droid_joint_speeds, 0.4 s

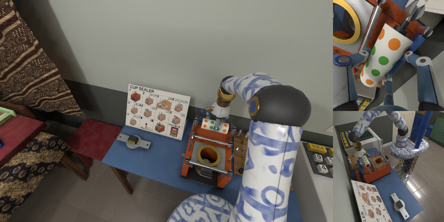R joints -8 34 2 90 -1 56 9, 561 82 996, 0 0 -100, 100 2 0, 57, tips 0 -49 147, 26 16 146, -26 16 145. Torso joints 580. Base. Camera 17 176 1605, 66 21 -72, 31 -95 0

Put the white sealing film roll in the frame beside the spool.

[0.00, 0.02, 0.00, -0.01, 0.00, -0.01, 0.00, 0.59, 0.000, -0.058, 0.010, 0.017, 0.038, 0.011, -0.015, 0.035, 0.010, 0.000, 0.000, 0.000, 0.000]
